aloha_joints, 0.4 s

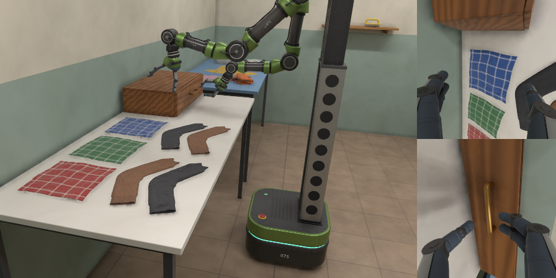R joints -1 -4 90 -1 -62 2, 608 -214 101, 91 0 -42, 42 0 91, 43, tips 0 -30 145, 12 29 147, -12 29 147. L joints 0 38 67 0 -116 0, 727 221 236, 48 0 -88, -88 0 -48, 126, tips 0 75 145, 12 -74 147, -12 -74 147. Torso joints 751. Base. Camera 95 1927 642, 20 -91 -37, -97 -23 3
[0.000, 0.655, 1.165, 0.000, -2.017, 0.000, 1.00, 0.000, 0.075, 0.145, 0.012, -0.074, 0.147, -0.012, -0.074, 0.147, -0.021, -0.065, 1.579, -0.014, -1.075, 0.027, 0.34, 0.000, -0.030, 0.145, 0.012, 0.029, 0.147, -0.012, 0.029, 0.147, 0.751, 0.000, 0.000, 0.000]

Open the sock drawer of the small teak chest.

[0.000, 0.655, 1.166, 0.000, -2.018, 0.000, 1.00, 0.000, 0.075, 0.145, 0.012, -0.074, 0.147, -0.012, -0.074, 0.147, -0.036, 0.047, 1.418, -0.021, -1.027, 0.044, 0.12, 0.000, -0.018, 0.143, 0.012, 0.019, 0.145, -0.012, 0.019, 0.145, 0.751, 0.000, 0.000, 0.000]
